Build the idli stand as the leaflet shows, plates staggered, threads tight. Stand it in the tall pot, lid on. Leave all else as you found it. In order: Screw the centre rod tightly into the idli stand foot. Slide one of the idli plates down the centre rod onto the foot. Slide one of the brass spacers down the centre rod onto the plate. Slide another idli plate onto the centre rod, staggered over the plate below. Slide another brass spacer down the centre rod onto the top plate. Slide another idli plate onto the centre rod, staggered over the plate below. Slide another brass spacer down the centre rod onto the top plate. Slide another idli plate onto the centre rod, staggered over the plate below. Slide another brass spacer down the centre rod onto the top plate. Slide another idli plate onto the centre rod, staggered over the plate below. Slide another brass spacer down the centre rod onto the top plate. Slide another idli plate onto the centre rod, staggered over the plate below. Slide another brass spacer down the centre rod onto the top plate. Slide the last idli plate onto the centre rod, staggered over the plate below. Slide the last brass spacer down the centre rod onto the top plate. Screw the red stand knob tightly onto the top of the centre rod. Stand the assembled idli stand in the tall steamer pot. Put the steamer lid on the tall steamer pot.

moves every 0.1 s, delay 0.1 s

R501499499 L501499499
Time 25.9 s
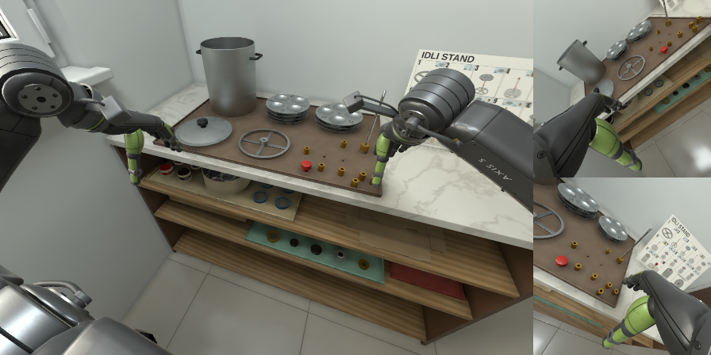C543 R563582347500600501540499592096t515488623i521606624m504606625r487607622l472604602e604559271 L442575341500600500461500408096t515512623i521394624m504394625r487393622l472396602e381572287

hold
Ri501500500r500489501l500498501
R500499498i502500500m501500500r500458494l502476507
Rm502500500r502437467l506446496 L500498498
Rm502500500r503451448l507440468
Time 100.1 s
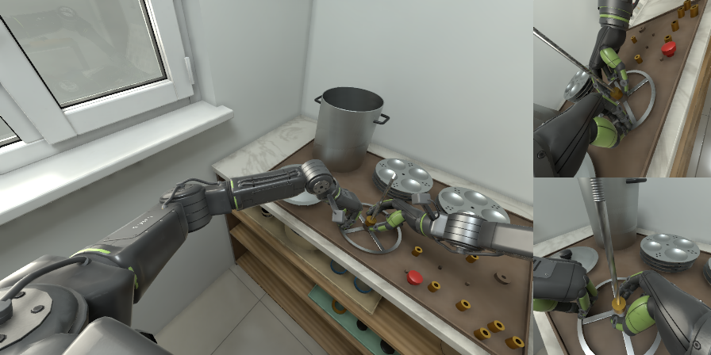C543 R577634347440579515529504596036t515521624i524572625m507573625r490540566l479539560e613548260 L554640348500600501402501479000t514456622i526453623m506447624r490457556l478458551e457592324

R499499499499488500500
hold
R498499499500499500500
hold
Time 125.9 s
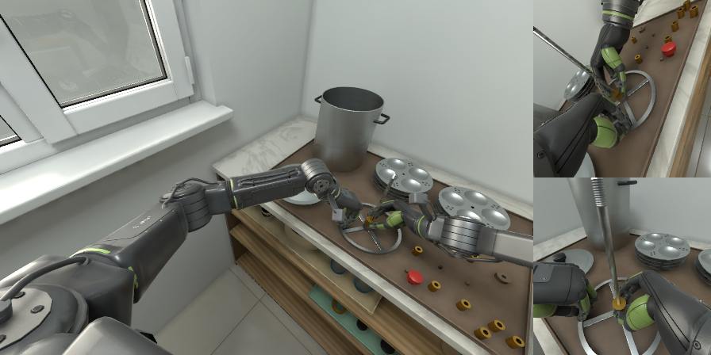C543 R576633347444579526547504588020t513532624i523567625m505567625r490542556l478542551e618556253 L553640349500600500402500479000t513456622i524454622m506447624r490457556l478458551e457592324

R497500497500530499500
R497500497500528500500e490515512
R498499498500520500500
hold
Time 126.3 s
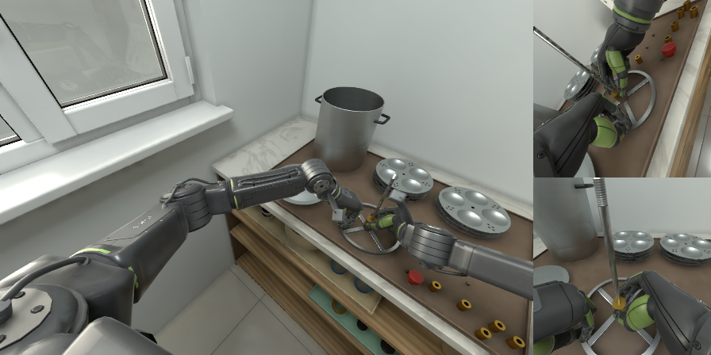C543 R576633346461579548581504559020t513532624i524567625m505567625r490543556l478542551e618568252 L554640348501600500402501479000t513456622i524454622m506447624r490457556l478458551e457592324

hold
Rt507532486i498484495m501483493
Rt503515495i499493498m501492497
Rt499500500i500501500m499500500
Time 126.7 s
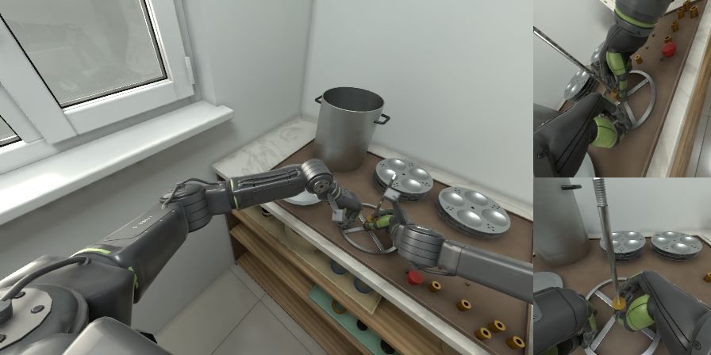C543 R576633346465579550585504553020t514532624i524567625m505567625r490543556l478542551e617569253 L554640348501600500402501479000t513456622i524454622m506447624r490457556l478458551e457592324

Rt499498500i500503500m499503500
Rt499496500i500504500m499505500
Rt500491500i500507500m500507500r500498502l500499501
Rt501491500i500503500m501503500r500498506l500499503
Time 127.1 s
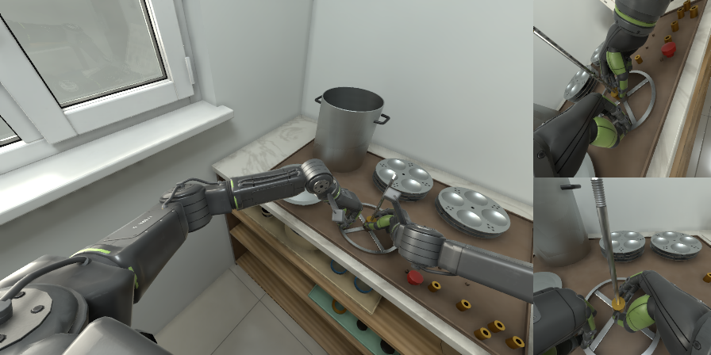C543 R576633346465579550585504553027t513528624i524570625m505569625r490543556l478542551e617569253 L554640348501600500402501479000t513456622i524454622m506447624r490457556l478458551e457592324

Rt501495500i499500500r500500505l500499503
Rt501499500i500498500m501499500r500500503l501498505
Ri500499500r500500502l501499503
Rl500500503
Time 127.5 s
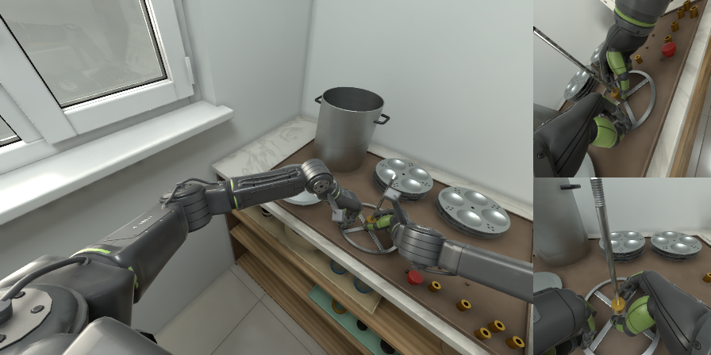C543 R576633346465579550585504553037t514521624i524572625m506573625r490541561l478540555e617569253 L554640348500600500402501479000t513456622i524454622m506447624r490457556l478458551e457592324

R500499500500495500500r500500502l500500502
R500499500500487500500r500500502
R502500501500476500500l501500502
R502500502499466501500r499500502
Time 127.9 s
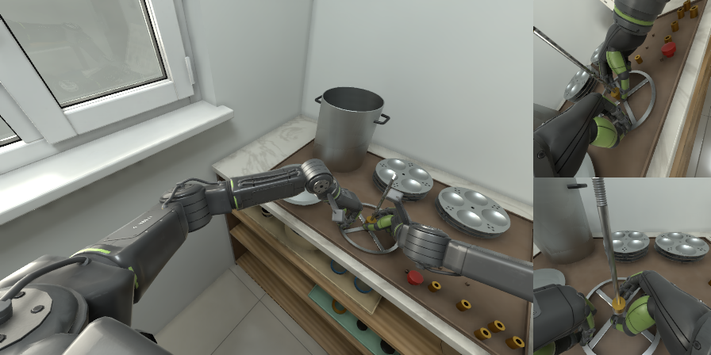C543 R576633346460579547579504561036t514521624i524572625m506572625r490541564l478539558e618568252 L554640348501600500402501479000t513456622i524454622m506447624r490457556l478458551e457592324

R502499502500465501500
R501497503501471501500r500499501
R501498503501476500500
R502496504502478500500e472464534
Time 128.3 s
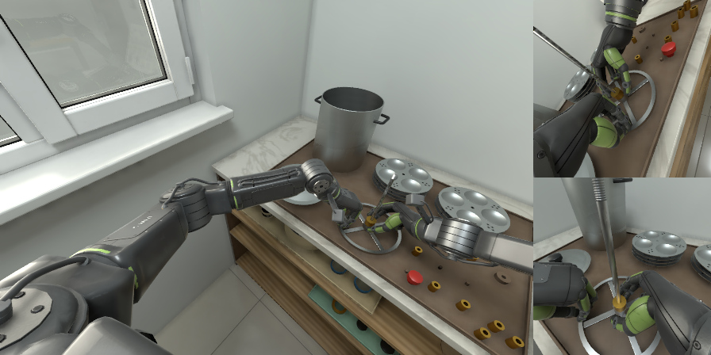C543 R576634346442579522542505591036t515521624i524572625m506572625r490541566l479539560e618555254 L553640348500600500402500479000t513456622i524454622m506447624r490457556l478458551e457592324

R502496503501481500500e478482524
R500498500499484500500e487499515
R499500499499490500500
hold
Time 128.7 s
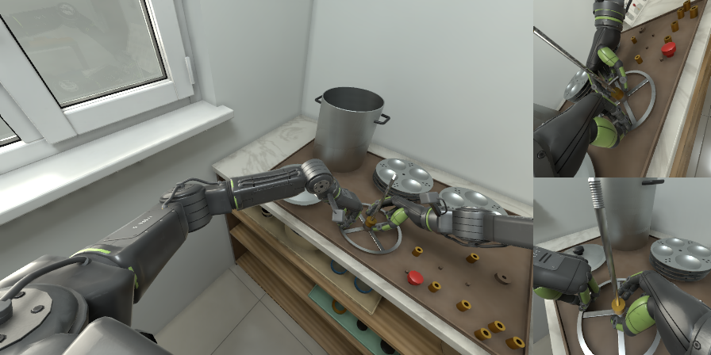C543 R577633347438579506513503599036t515521624i524572625m506572625r490540566l479540560e610546264 L554640348501600500402501479000t513456622i524454622m506447624r490457556l478458551e457592323

hold
R499499499t500503500i500497500m500497500
R499499498t500505500i500496500m500495500
Ri500496500
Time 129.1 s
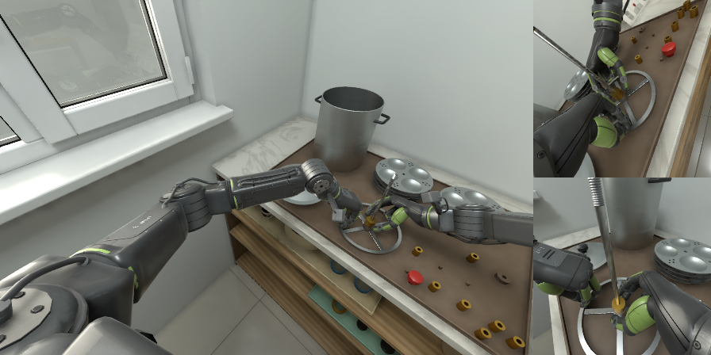C543 R577633347438579503510504599033t515522624i524570625m506570625r490540566l479540560e609546265 L554640348500600500402501479000t513456622i524454622m506447624r490457556l478458551e457592324

Rt500504500i500496500m500495500
Rt500504500i500501500m501500500
Rt500504500m500501500
Rt500504500
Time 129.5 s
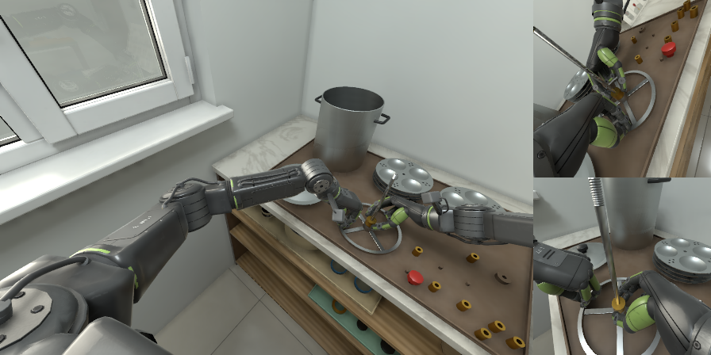C543 R577633347438579503511504599026t515528624i524569625m506569626r490540566l479540560e609546264 L554640348500600500402501479000t513456622i524454622m506447624r490457556l478458551e457592324

R500499499500502499500t500504500
R499499498500512499500
R498499498500522500500t501511497i499494499m500493498r500500499l500500499
R497500496500527500500t503522492i498488497m500488495r500500497l500500497
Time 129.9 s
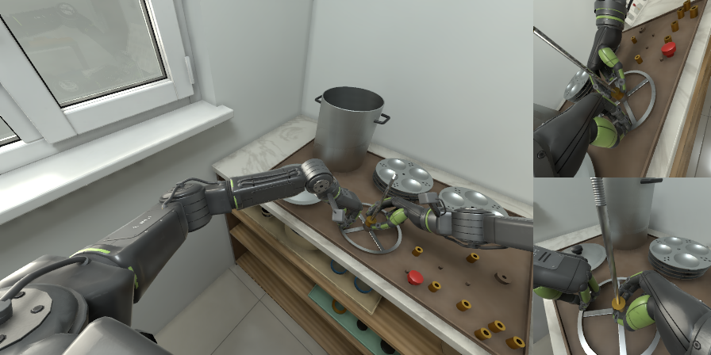C543 R577633346440579511523504597025t514530625i524570625m506569626r490540566l479540560e611546262 L554640348501600500402501479000t513456622i524454622m506447624r490457556l478458551e457592324

R497500495500530500500t505532486i498484495m500484493
R497500496500531500500t506535483i498482494m499482492r500500497l501500497
R498499497500531500500r500500497
R498499497500531500500r500500497l501501498e494521505
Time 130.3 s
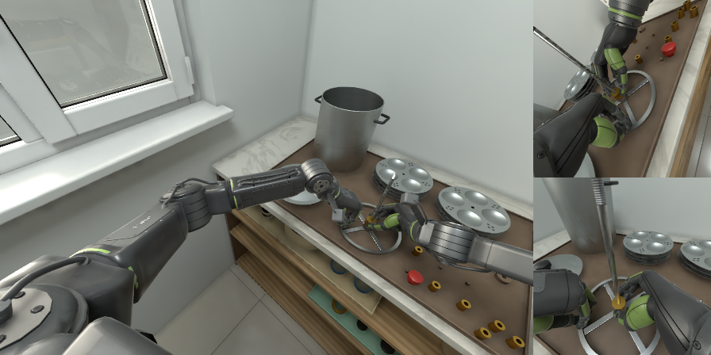C543 R576633346450579536563504577020t513533624i524568625m506567625r490540562l479540556e620562250 L553640348500600500402500479000t513456622i524454622m506447624r490457556l478458551e457592324

R498499498500528499500t505528488i498486496m500485494r500500497l500500498
R499498498500517499500t505523491i498488497m500487496l500500498
R500498499500506500500t506525490i498487496m500486495r500501497l500500498
Rl500501498
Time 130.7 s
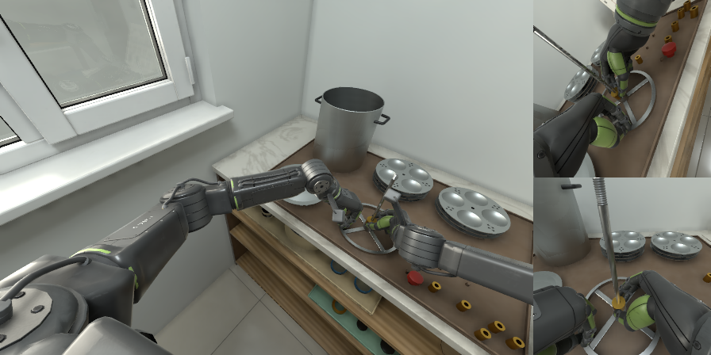C543 R576634346465579550585504553020t513533624i524568625m507568625r490540559l479540553e617569253 L554640348501600500402501479000t513455622i524454622m506447625r490457556l478458551e458592323

Rt506529487i498485495m499484493
Rt505525490i498487496m499487495
Rt502510497i499495499m500495498
Rt500499500i500501500m500501500r500500501l500499501
Rt500497500i500503500m500503500
Rt500496500i500505500m500505500
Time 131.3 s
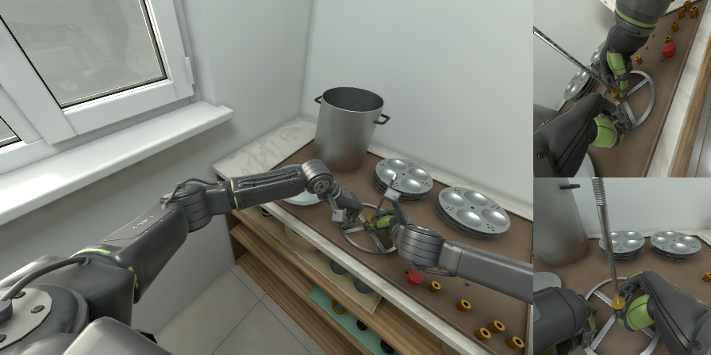C543 R576634346465579550585504553022t513531624i524569625m507568625r491541557l478541552e617569253 L554640348501600500402501479000t513455622i524454622m506447625r490457556l478458551e457592323

Rt501490500i500507500m500506500r500500502l500500502
Rt502492500i500503500m500502500
Ri500498500r499501504l500500504
Rr499500504
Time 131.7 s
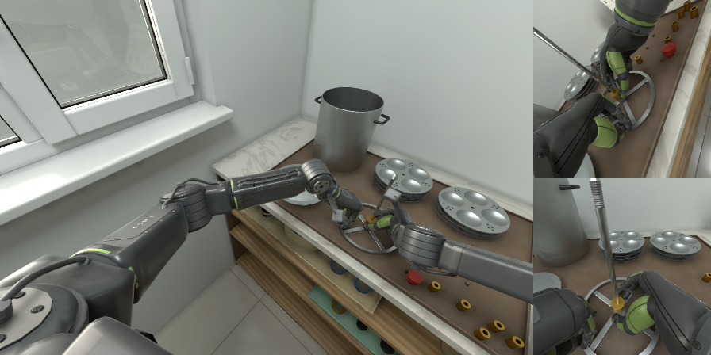C543 R577633346465579550585504553037t514522624i524575625m507574625r491541559l478540554e617569253 L554640348501600500402501479000t513455622i524454622m506447625r490457556l478458551e457592324

Rr500500504l500500503
R499500499500499500500r500500502
R500500500500493500500r500500502l501500501
R501499500500485500500r500500502l501500501
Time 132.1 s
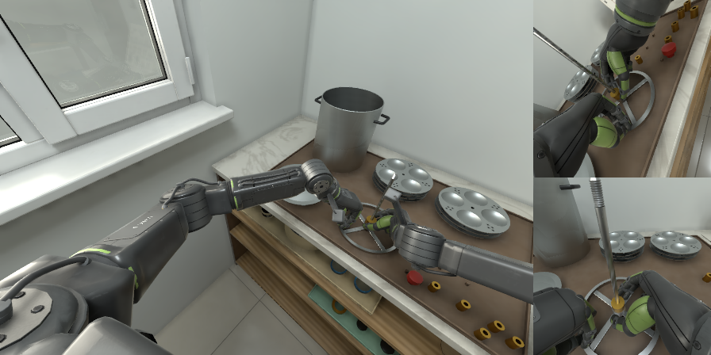C543 R576634346464579550584504553036t515521624i524572625m507573625r490541564l478540558e617569253 L554640348501600500402501479000t513455622i524454622m506447625r490457556l478458551e457592324

R502499501500474500500
R502500502499465500500l500499501
R501499502500466501500
R500498503501472501500
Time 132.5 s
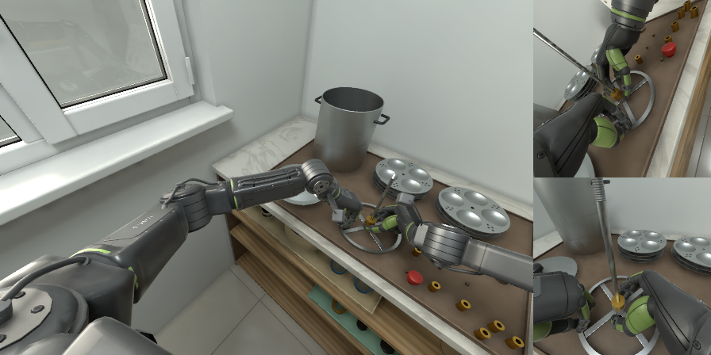C543 R577634346449579533559505580037t515521624i524573625m507573625r490541566l479540559e620563250 L554640348501600500402501479000t513455622i524454622m506447625r490457556l478458551e457592324

R500497503501476500500
R501495504501478500500i499500500e472466533
R501496503500482500500e480487522
R499500498499486500500e489501513
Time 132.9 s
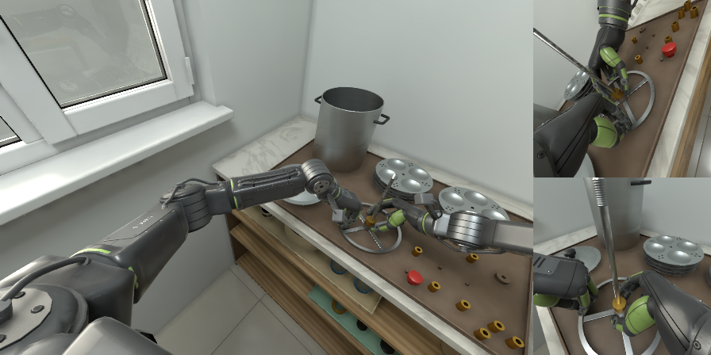C543 R577633347440579513524503597036t515521624i524572625m507573625r490541566l478539560e612546261 L554640348501600500402501479000t513455622i524454622m506447625r490457556l478458551e457592324

R499500498500492500500
hold
hold
R499499501500500500500t500504501i500495500m500495500
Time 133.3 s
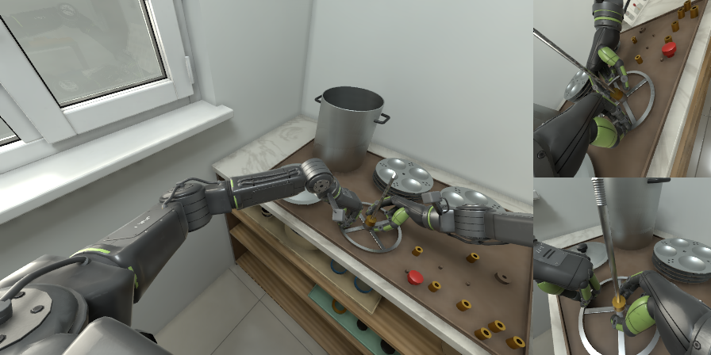C543 R577633346439579504511504599037t515521624i523573625m507573625r490541566l478539560e609546264 L554639348501600500402501479000t513455622i524454622m506447625r490457556l478458551e457592324

R499499502
Rt500504500i500495500m500495500
Rt500505500i501500500m500499500
R499499499t500505500i500501500
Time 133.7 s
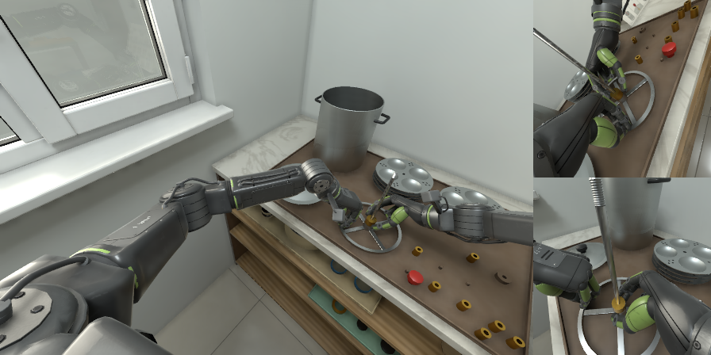C543 R577633347439579504511504599029t515525625i523569626m507568625r490541566l478539560e608546265 L554639348501600500402501479000t513455622i524454622m506447625r490457556l478458551e457592324

Rt500505500m500501500
Rt500505500
R499499499500502500500t500505499i500496499m499497499
R499499498500511500500t501513496i499491498m499491497r500500498l501501498
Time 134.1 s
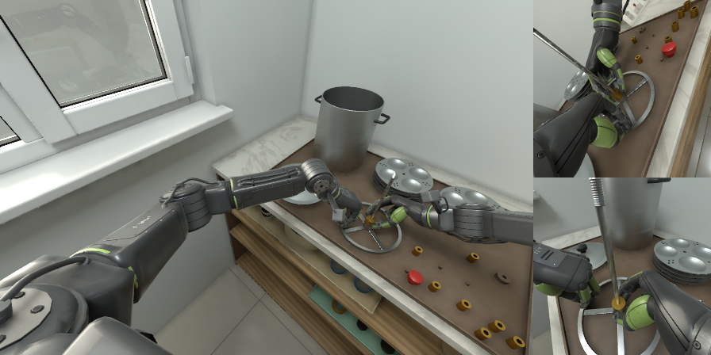C543 R577633347439579504511504599025t515530625i523570626m507569626r490541566l478539560e608546265 L554639348501600500402501479000t513455622i524454622m506447625r490457556l478458551e457592324

R499499497500522500500t502521492i499487497m499487496r500500497
R497500496500528500500t504526489i498486496m500487495r500500497l501500497
R497500495499529500500m500487495r500500497l500500498
R498500495499530499500t505528489i498485496m500485494r500500497l500500498
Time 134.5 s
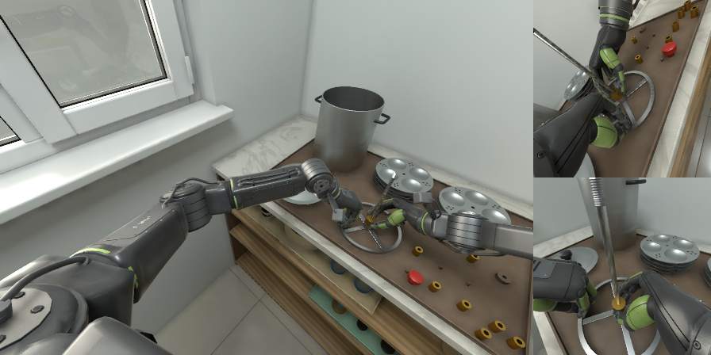C543 R577633347442579521538504592021t514531624i524567625m506567625r490541563l479540557e616551256 L554639348501600500402501479000t513455622i524454622m506447625r490457556l478458551e457592324

R498500496500532499500t505531487i498483495m499483493r500500497l500500498e503533491
R497499497500531500500t506534484i498481494m499482492r500500497l501501498e494522505
R497499498500527500500t506536483i497481493m499481492l501501498
R498499499500517500500r500501497l500501498
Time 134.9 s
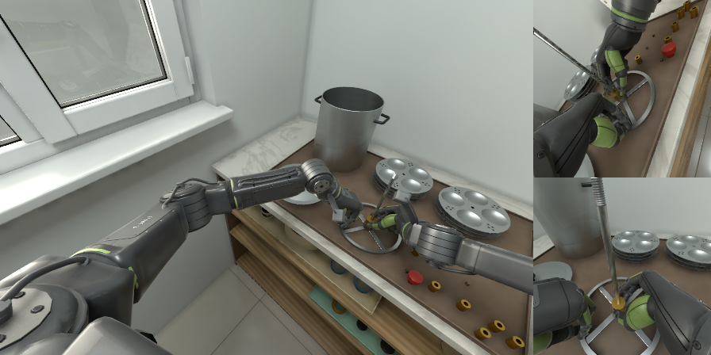C543 R577634346457579544576504565020t514532624i524567625m507567625r490541560l479540554e618566251 L554640348501600500402501479000t513455622i524454622m506447625r490457556l478458551e457592324

Rl500500498
R500499499500501499500
Rt507536482r499501499l500501499
hold
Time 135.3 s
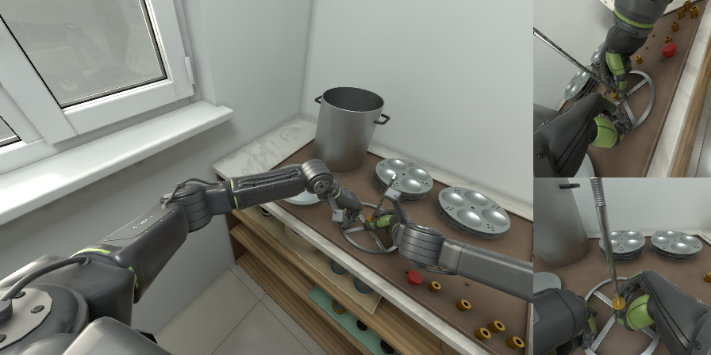C543 R577634346465579550585504553020t514532624i524567625m507567625r490541557l479541552e617568254 L554640348501600500402501479000t513455622i524454622m506447625r490457556l478458551e457592324

Rt506530487i498485495m498485493r500501499
Rt502512497i499494499m499494498r501500500l500499500
Rt500499500i500501500m500501500
R500499500t500497500i500503500m501503500
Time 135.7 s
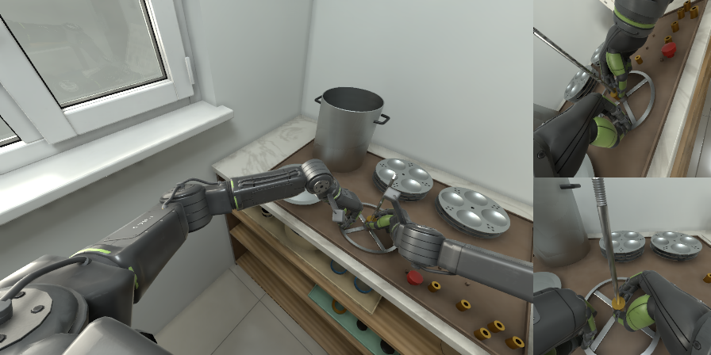C543 R577634346465579550585504553021t514531624i524567626m506567625r491542556l478541551e617568254 L554640348501600500402501479000t513455622i524454622m506447625r490457556l478458551e457592324

R500499500t500496500i500505500m501505500
Rt500491500i500507500m500507500r500498503l501499502
Rt501492500i500502500m499503500r499498506l501499505
Rt501495500
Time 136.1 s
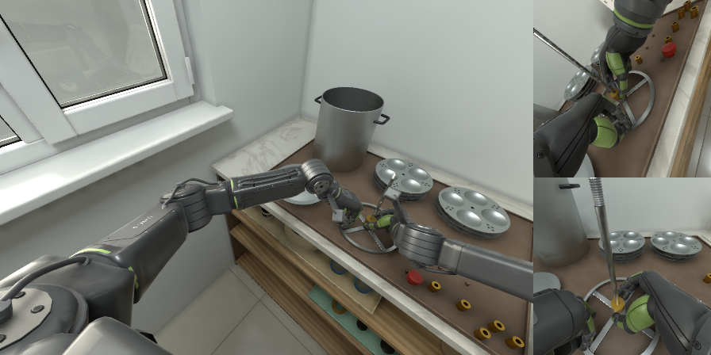C543 R577634346465579550585504553035t514523624i524574626m507573625r491541558l479540553e617568254 L554640348501600500402501479000t513455622i524454622m506447625r490457556l478458551e457592324

Rt501499500
Rr500500502l500500502
R499499499500499500500r500500502
R500499500500493500500r500500502l500500502
R501499501500485500500r500500502l500500502
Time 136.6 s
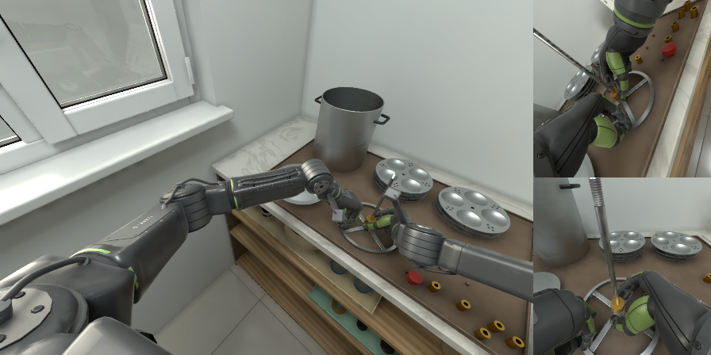C543 R577634346465579550584504553037t515521624i524572626m506573625r490540564l479539557e617568254 L554640348501600500402501479000t513455622i524454622m506447625r490457556l478458551e457592324

R502500501500474501500r500500502
R501500502500465501500
R501499502500466501500
R500497503500471501500
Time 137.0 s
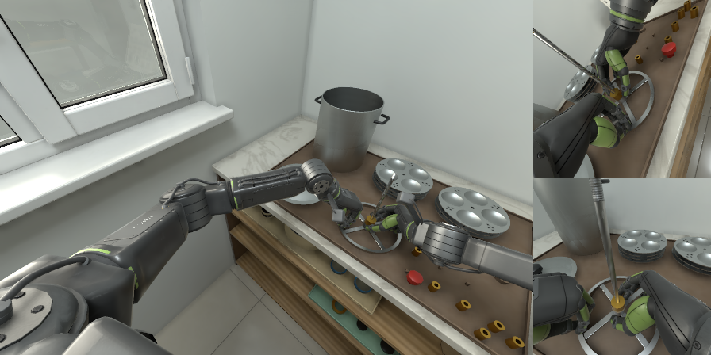C543 R577634347449579533559505580037t515521624i524572626m506573625r490540566l478539559e619563251 L554640348501600500402501479000t513455622i524454622m506448625r490457556l478458551e457592324

R501496504501476500500
R502495504502478499500e474473530
R501497501501481500500e484493517
R500500498499486500500
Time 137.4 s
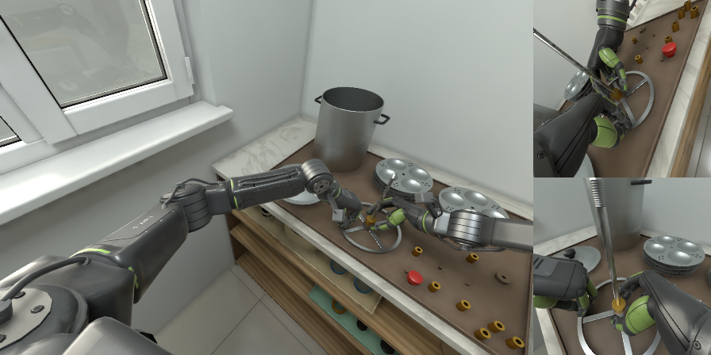C543 R577633348440579512523503597037t515521624i524572626m506573625r490540566l478539559e611546262 L554640348501600500402501479000t513455622i524454622m506448625r490457556l478458551e457592323

R499500499499493500500
hold
hold
Rt500501500i500498500m500499500
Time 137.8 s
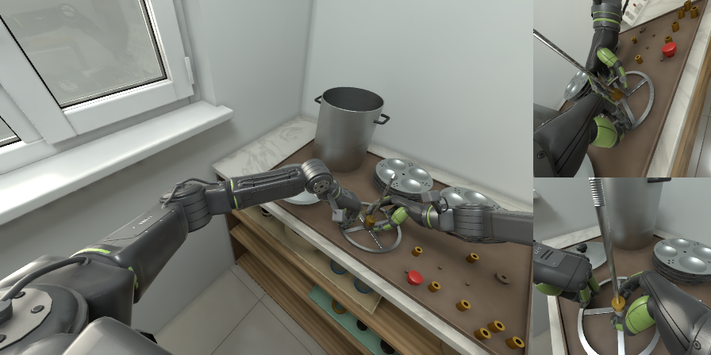C543 R577634347439579503510504599037t515521624i524572626m506573625r490540566l478539559e608546265 L554640348501600500402501479000t513455622i524454622m506448625r490457556l478458551e457592324

R498499500t500505500i500494500m500495500
R498499501
R498499501t500504500i500499500m500495500
Rt500504500m500495500
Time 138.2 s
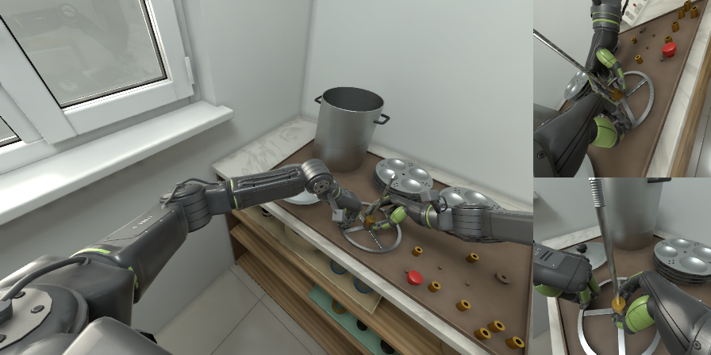C543 R577634348439579503511504599028t515525624i524568626m506569625r490540566l478539559e608546265 L554640348501600500402501479000t513455622i524454622m506448625r490457556l478458551e457592324

Rt500504500m500499500
Rt500504500m500501500
Rt500505499i500496499m500496499
R499499499500502500500t502519494i499488497m499487496r500501498l501500498
R499499499500512500500t504532487i498482495m499481492r500500497
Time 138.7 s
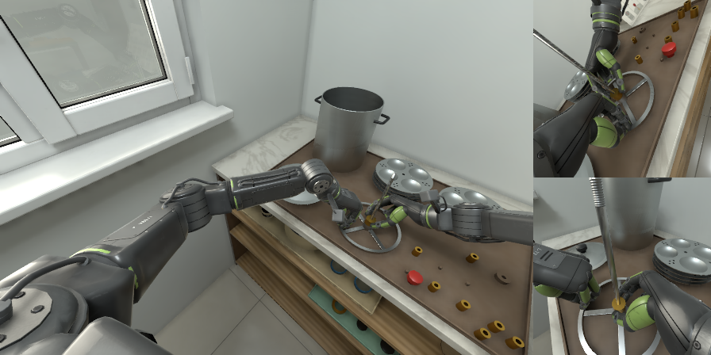C543 R577634348439579503511504599023t515529624i524567625m506567626r490540566l478539559e608546265 L554640348501600500402501479000t513455622i524454622m506448625r490457556l478458551e457592324

R498499497501523500500t504535484i497482494m499480491r500500497l501500497
R496500495500528500500t505537483i497482494m499480491r500500497
R496501494499530500500t506536483r500500497l500500498
R497501495499531500500m500478489r500500497l500500498e512541480
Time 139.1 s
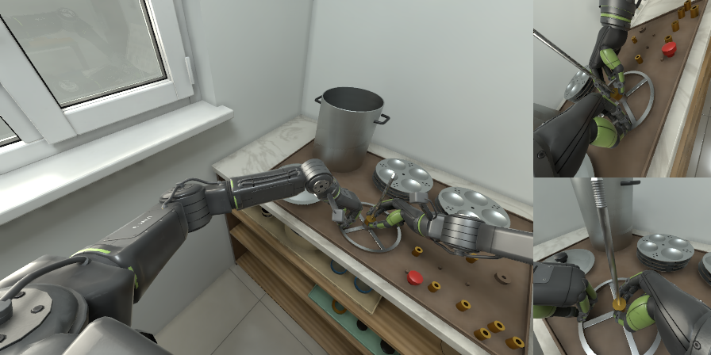C543 R576633348443579524544504590020t512531624i524565625m505567626r490540562l479539556e616552257 L553640348500600500402501479000t513455622i524454622m506448625r490457556l478458551e457592324

R498501496500532500500i497481493r500500497l500500498e501531494
R497500497500531500500
R498499498500527500500t509534484m497477489r500501497l500501498
R499499498500517499500
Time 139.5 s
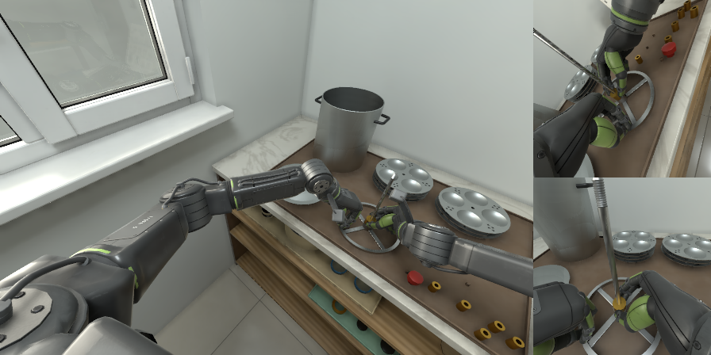C543 R576633347460579547579505561019t511532623i524566626m508568626r490540559l479540554e618566252 L554640348501600500402501479000t513455622i524454622m506447625r490457556l478458551e457592324

hold
Rt513533485i497480493r500501499l500501499
hold
Rt510526490i498485495m502481492
Rt503509497i499495498m501494498
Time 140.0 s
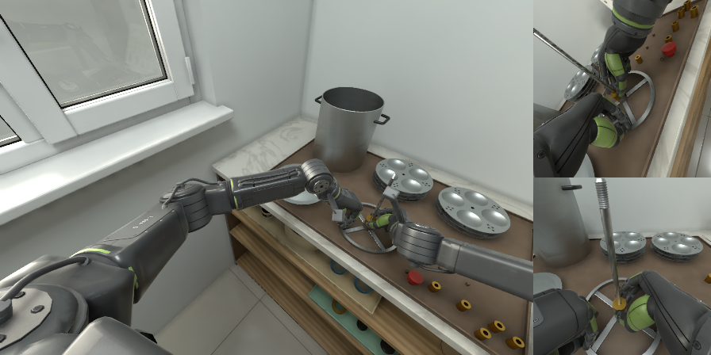C543 R576633347465579550585504553019t511532623i524566626m502567626r490541557l478541552e616568254 L554640348501600501402501479000t513455622i524454622m506447625r490457556l478458551e457592324

Rt499499500i499501500m500501500r500499500l500499501
Rt499497500i499503500m499504500
Rt499496500i499505500m499506500
Rt502491500i500507499m501506500r500499502l500500502
Rt504492501i500503500m503502500r500501505l500500503
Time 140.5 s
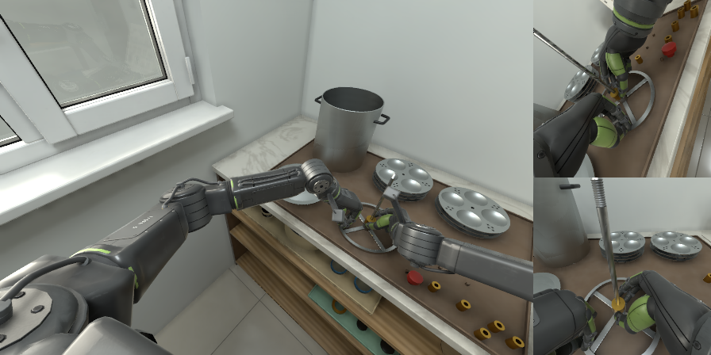C543 R577634347465579550585504553027t510528623i524570626m502570626r490541557l478540552e616568254 L554640348501600501402501479000t513455622i524454622m506447625r490457556l478458551e457592324

Rt504495501m503500500r500500505
Ri500499500m502499500l501498503
Rr500500502l501498503
R499499500500499500500t501501500m501500500r500500502l501499503
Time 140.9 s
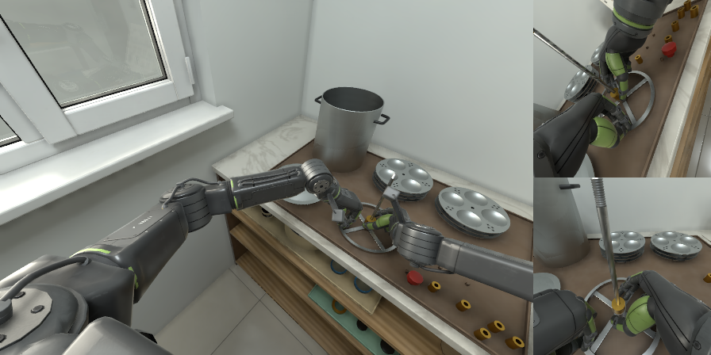C543 R577634347465579551585504553037t514521624i524572625m505572626r491540562l478539556e616568254 L554640348501600501402501479000t513455622i524454622m506447625r490457556l478458551e457592324

R500499500500492500500
R501499501500484500500r500500502
R502500502500473501500r499500502l500500501
R502500502500464501500
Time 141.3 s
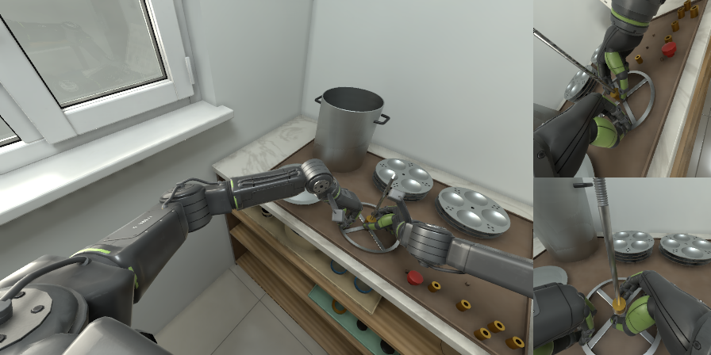C543 R576634347457579543574504567036t515521624i524572625m506572626r491540565l479539559e618567252 L554640348501600501402501479000t513455622i524454622m506447625r490457556l478458551e457592324

R501498502500465501500r500500501
R501497502501472500500
R502496504502476500500
R502496504501478500500e473472530
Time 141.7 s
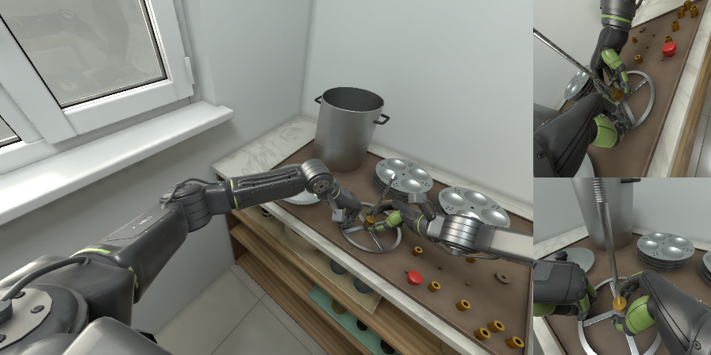C543 R576634347441579518535504594036t515521624i524572625m506572626r490540566l479539559e616553256 L553640348500600501402501479000t513455622i524454622m506447625r490457556l478458551e457592324

R500496503500482500500e483494519
R499501498499487500500e491503510
hold
hold
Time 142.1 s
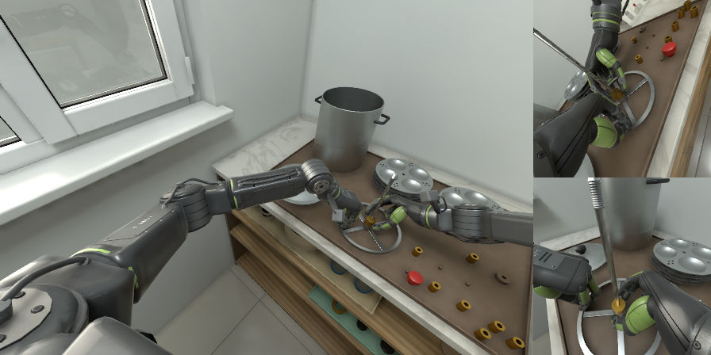C543 R577634348438579504511504599036t515521624i524572625m506572626r490540566l479539559e609547265 L554640348501600500402501479000t513455622i524454622m506447625r490457556l478458551e457592323

R499499499500500500500
R499499499
hold
Rt500504500i500495500m500494499
R499499499499500500500
Rt500504500i500495500m500495500
